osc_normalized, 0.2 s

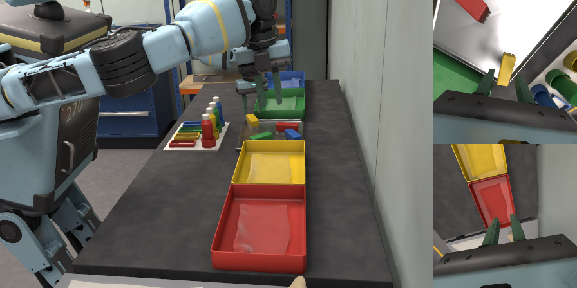R 604 -116 319, 13 -1 -99, 99 -4 13, 24. L 514 524 74, -1 1 -100, -95 -32 1, 44. Base. Camera 632 -1043 618, -16 91 -39, 99 13 -8

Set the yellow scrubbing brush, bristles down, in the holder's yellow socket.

[0.000, 0.000, 0.000, 0.000, 0.000, 0.000, 0.57, -0.007, -0.004, -0.082, 0.000, 0.000, 0.000, 0.19, 0.000, 0.000, 0.000]
